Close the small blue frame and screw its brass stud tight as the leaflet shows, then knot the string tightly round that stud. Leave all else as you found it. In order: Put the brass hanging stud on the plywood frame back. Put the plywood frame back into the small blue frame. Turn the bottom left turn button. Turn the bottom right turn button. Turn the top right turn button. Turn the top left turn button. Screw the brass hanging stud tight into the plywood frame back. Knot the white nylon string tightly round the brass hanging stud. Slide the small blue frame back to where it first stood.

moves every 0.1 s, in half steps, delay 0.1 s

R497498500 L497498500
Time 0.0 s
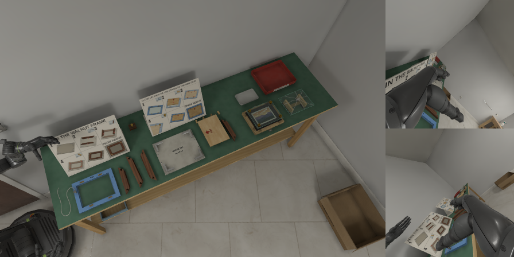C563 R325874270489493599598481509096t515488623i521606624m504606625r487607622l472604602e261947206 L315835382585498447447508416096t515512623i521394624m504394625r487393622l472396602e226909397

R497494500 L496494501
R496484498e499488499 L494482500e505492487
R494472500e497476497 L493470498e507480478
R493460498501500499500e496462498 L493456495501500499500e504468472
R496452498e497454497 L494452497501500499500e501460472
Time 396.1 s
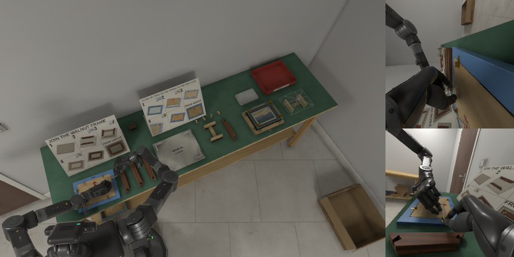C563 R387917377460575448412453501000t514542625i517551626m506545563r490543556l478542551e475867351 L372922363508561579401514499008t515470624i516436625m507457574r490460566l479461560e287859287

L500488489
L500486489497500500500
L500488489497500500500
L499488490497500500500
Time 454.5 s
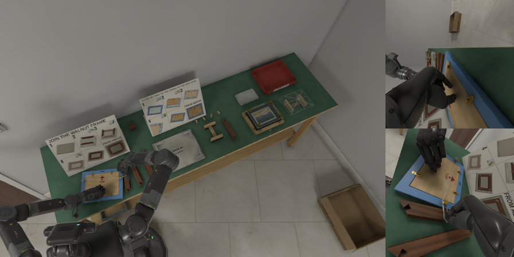C563 R402921381517599498402517510000t514550624i525550626m506546563r490543556l478541551e474819364 L363923353502575566400501502007t514468624i515435626m506456574r490460566l479461559e285837295

R504498499e510510496 Lt502501500i502509498
R501498499e512512495 Li502509497e504502504
R500498497500500503500e514518495 Li502510497
R501494499497500508500e529522490
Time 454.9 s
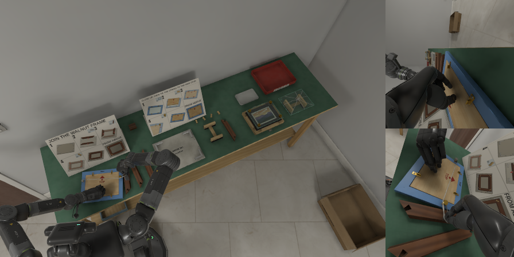C563 R402921380517598498402517510000t513549624i524549625m506546563r490543556l478541551e475821363 L363923353502576565400501502007t514469624i515436626m506456574r490460566l479461559e285837295

R504496499494498517500 Li502509498
R506496500490496525500 Lt503499500
R506496500489496532500 Li502509498
R507498502487498533500 Lt503498500i502510498
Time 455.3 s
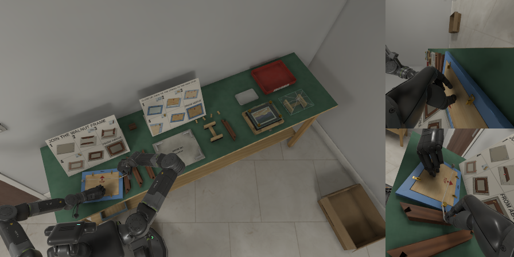C563 R402920380505600493400505508000t513549624i524548625m506546563r490543556l478541551e482826361 L364923353502576565400501502007t514469624i515437626m506456574r490460566l479461559e285837295

R508498503489498535500
R510498502489498535500 Li502510497
R507498502487496536500 Lt503497500
R507496502487496536500
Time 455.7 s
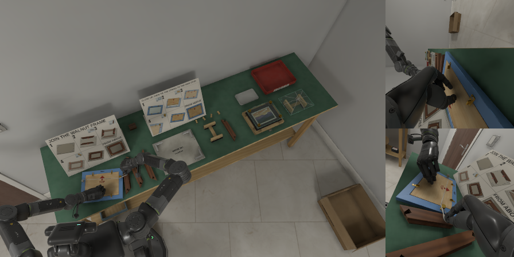C563 R402920380482597485402483507000t513549624i524548625m506546563r490543556l478541551e490837354 L364923353502576565400501503006t514469625i515439625m506456574r490460566l479461559e285837295

R507496502487496536500
R506498500487498533500e510556472
R504500502487498533500t503509497i496491496 Lt504497499i501506498
R503500500487498531500t503508497i496492496e498556477
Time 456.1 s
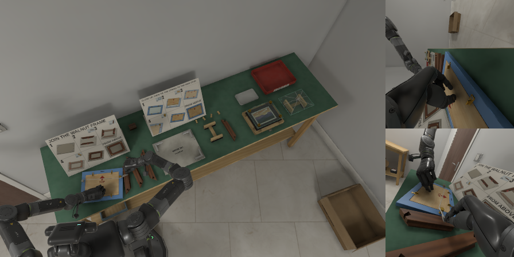C563 R402919380460589477408461508000t512549624i523546624m506546563r490543556l478541551e493847349 L363923353502576565400500502004t514468625i516441625m506456574r490460566l479461559e285836295

R500500500490498525500t504507498i497493497 Li501505499
R501500499494498517500t506504499i499495498m500499501r500500501l501500501 Li501504500
Rt507505499m500499503r500500502l501500502 Lt504499500i500503500
R499498499500500503500l501499502 Li500502500
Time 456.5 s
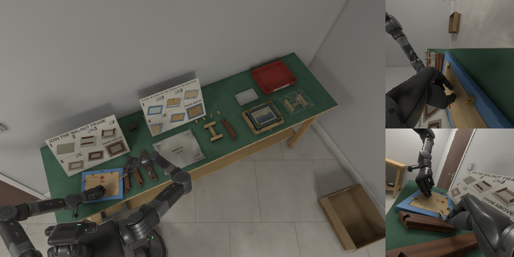C563 R403919380448580472415448509000t508547623i518545624m506545562r490543557l478541551e493856346 L363923353502576565400500503002t515466624i516443625m506456574r490460566l479461559e285836295

Rm501499503r500499502l500499502 Lt504500500i500501499
Rm501499503 Li501500500
R497498500500500500500
Lt504501500i500499500
Lt504501501
Rm500499503 Lt504502501i500498501
Li500498501
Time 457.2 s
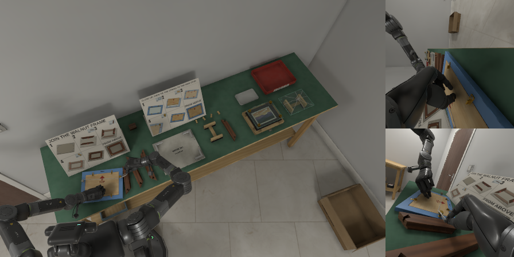C563 R402919380447580472416447509000t508547623i518545624m506545564r490542559l478540554e493856346 L363923353502576565400500502002t515465624i516441625m506456575r490460566l479461559e285836295

Lt504503501i500498501
R500500500 Li500497501
R499500501 Lt504504501i500496501
hold
R497500500 Lt504505501i500495501
hold
Lt504506502i499494502
hold
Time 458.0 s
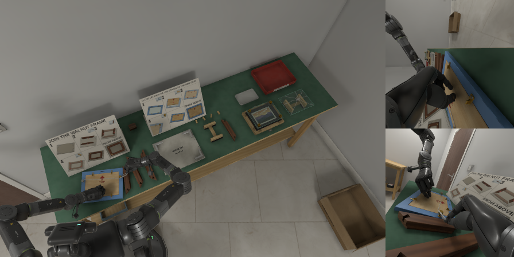C563 R402919380447580472416447509000t508547624i518545624m506544565r490542559l478540554e493856346 L363923353502576565400500502002t515466624i516441625m506456575r490460566l479461559e285836295

R499498501 Lt504506502i499493502
Re499510496
R497498506 Lt504506501i499492502
R495498507
R495496510e494510500 Lt505506501
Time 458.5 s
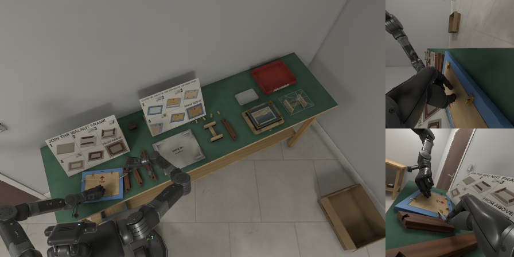C563 R402919381447580472416447509000t508547624i518545624m506544565r490542559l478540554e492858345 L363923353501576565400500502004t515468625i516441625m506456575r490460566l479461559e285836295

R495494513e494512497 Li499491502
R498494513502504496500e502506496
R500490511505510493500e513492493 Li499490502
R504488507506514489500e523488487 Lt505504501
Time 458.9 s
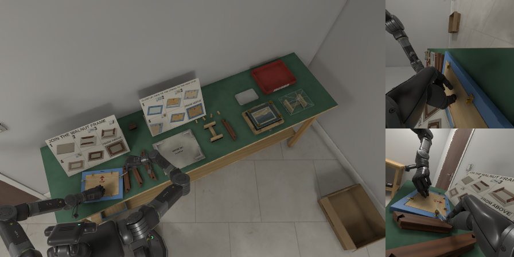C563 R402918383448581473415448510000t508547624i518545624m506544565r490542559l478540554e491859345 L363923353502576565400500502005t515469624i516441625m506456575r490460566l479461559e285836295

R507484507508518488500e530482483
R508482506509524486500t507504499i500498499m500500502r500500501l501500501e535482479 Li499490502
R507484502511526485500t507497501i499504501r500500502l501499502e538474479 Lt505503501
R507486496511530485500t507490501i498515503m500499507r500500504l500499504e538468479
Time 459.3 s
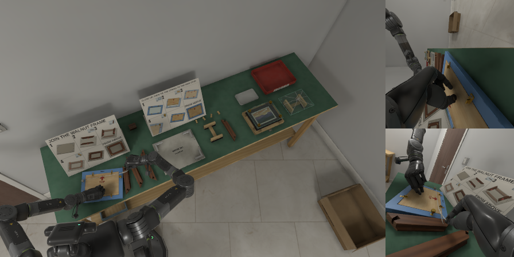C563 R404916385452586484413455519000t508547623i518545624m506545565r490542560l479540554e497856342 L363923353501576565400500502006t515469625i515439626m506456575r490460566l479461559e285836295

R507488493512530484500t507488501i498515503m500499505r500500504e535460485
R507490490511532482500t508487501i497518502m500500506l500500503e529450493 Lt505502500
R507490493509530483500t506491500i498515500m500500504r500500502
R506490495509526486500t501498500i499504498l501500502
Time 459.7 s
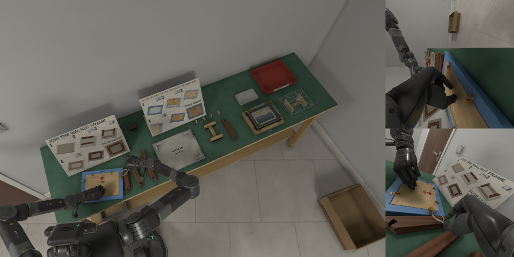C563 R406914384461592499413463534002t515534624i515559627m506544573r490541564l478539558e503849339 L363923353501576565400500502006t515469624i515439626m506456575r490460566l479461559e285836295

R503494497507520490500i500499499r500499501
R500492497504512496500t499502500r500499501 Lt505501501i499490501
Ri500498500
Lt505501501
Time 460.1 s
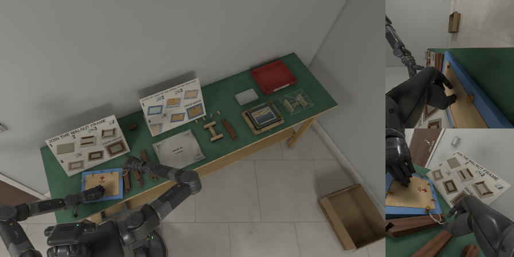C563 R407912384466594508416466542003t515534624i516560625m506543574r490540566l479539560e504838342 L363923353501576565400500502006t515468624i515437625m506456575r490460566l479461559e285836295

hold
Li499493502
hold
Li500494501
Lt506500500i500494501
hold
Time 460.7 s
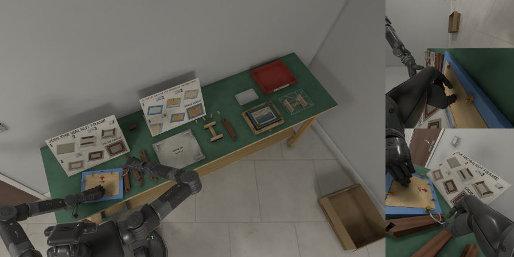C563 R407913384466594507416466542003t515534624i516560625m506543574r490540566l479539560e504838342 L363923353501576565400500502007t515469625i515437626m506456574r490460566l479461559e285836295

R499500501500500500500 Li500495501
R500500500500502500500t500502500i500498500
R501500501501504499500t500506498i501494498m500500498r500500499l500500498 Li500496501
R501502501501508499500t500501500i500499500m499500500r500500501l500500499 Lt506499500
R503504503503512497500t500504499i500496499m500500499r500500499l500500499
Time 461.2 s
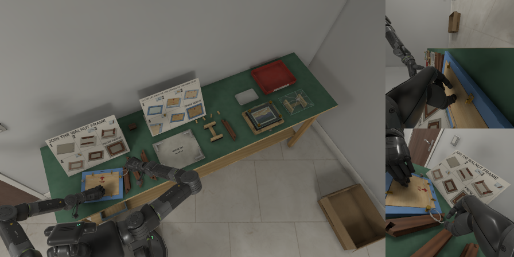C563 R407913384466594508416466543000t515537623i516556624m506544573r490540565l479539559e504838342 L363923353501576565400500502007t515469624i515437625m506456575r490460566l479461559e285836295

R504506504504518496500t500499501i500502501m500500501r500500501l500500501e516550467
R510508507506522495500t500504499i500496499m500500499r500500499l500500499 Li500497501
R511502512507526496500t500497501i500503501m500500501r500500501l500500501
R511500512506524497500 Lt506498500
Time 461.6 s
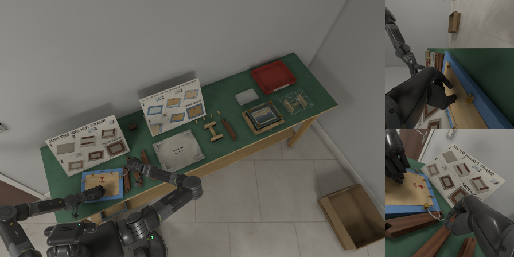C563 R409914385470594514421467552000t515539623i516555624m506543573r490540565l479539559e507845337 L363923353501576565400500502007t515469624i515437626m506456575r490460566l479461559e285836295

R508506512506524497500 Li500498501
R505504509504518496500
R503502506503512497500
R501500504501506499500 Lt506497500i500498501
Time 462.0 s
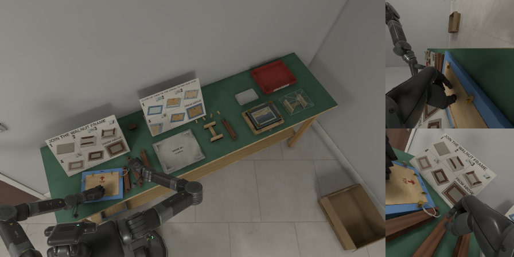C563 R411915387474594521428467561000t515536624i516558625m506544574r490540566l479539560e508852332 L363923353501576565400500502007t515469625i515438626m506456574r490460566l479461559e285836295

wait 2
Lt506496499i500498500
hold
Li500499500
hold
Lt507496499
Li501500500
R497498500503500497500 Lt507495499
R494498497505498493500
